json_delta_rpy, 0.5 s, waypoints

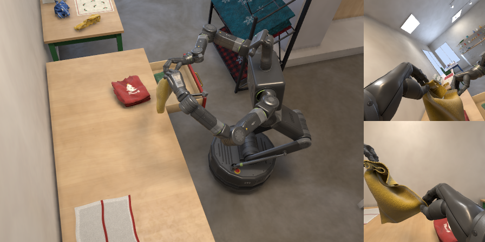R 616 42 1086, 47 72 -50, 81 -13 57, 0, tips 16 45 122, 20 57 125, 4 55 124, -12 52 122, -27 54 109. L 600 207 1227, 32 -75 -58, -23 54 -81, 1, tips 16 -42 123, 21 -59 126, 4 -57 125, -13 -52 122, -28 -54 109. Base. Camera 651 1399 2383, -6 -62 -78, -100 3 6

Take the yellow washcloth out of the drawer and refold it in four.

{"right": {"position": {"x": -0.9, "y": -39.6, "z": 50.4}, "rotation": {"roll": -21.2, "pitch": -10.0, "yaw": 1.4}, "grip": 0.01, "thumb": {"thumb_x": 1.2, "thumb_y": 13.6, "thumb_z": -6.0}, "index": {"index_x": -0.5, "index_y": -11.2, "index_z": -4.1}, "middle": {"middle_x": 0.2, "middle_y": -2.5, "middle_z": -1.2}, "ring": {"ring_x": 0.0, "ring_y": 0.2, "ring_z": 0.0}, "little": {"little_x": 0.0, "little_y": 0.2, "little_z": 0.0}}, "left": {"position": {"x": 1.1, "y": -2.8, "z": -56.2}, "rotation": {"roll": -0.8, "pitch": -0.2, "yaw": 2.7}, "grip": 0.00, "thumb": {"thumb_x": 0.2, "thumb_y": -12.9, "thumb_z": -5.0}, "index": {"index_x": -0.8, "index_y": 10.9, "index_z": -4.0}, "middle": {"middle_x": 0.2, "middle_y": 4.3, "middle_z": -2.1}, "ring": {"ring_x": 0.0, "ring_y": -0.8, "ring_z": 0.0}, "little": {"little_x": 0.2, "little_y": -0.8, "little_z": 0.0}}}
